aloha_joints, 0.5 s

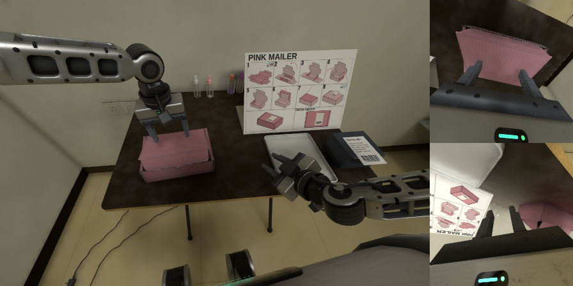R joints 57 79 -116 139 -33 -56 74, 352 -240 87, 84 17 -52, -43 79 -44, 34. L joints 101 18 -111 88 103 -70 65, 465 40 151, 0 -5 -100, 1 100 -5, 80. Torso joints 376. Base. Head -12 50. Camera 115 -16 509, 63 -13 -77, -21 -98 0
[1.763, 0.311, -1.946, 1.528, 1.801, -1.221, 1.132, 0.72, 1.001, 1.382, -2.025, 2.431, -0.584, -0.971, 1.289, 0.31, 0.376, 0.000, 0.000, 0.000, -0.209, 0.872]

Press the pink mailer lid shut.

[1.689, 0.263, -2.033, 1.551, 1.708, -1.143, 1.220, 0.73, 0.904, 1.855, -2.087, 2.265, -1.421, -0.693, 1.551, 0.31, 0.377, 0.000, 0.000, 0.000, -0.209, 0.872]
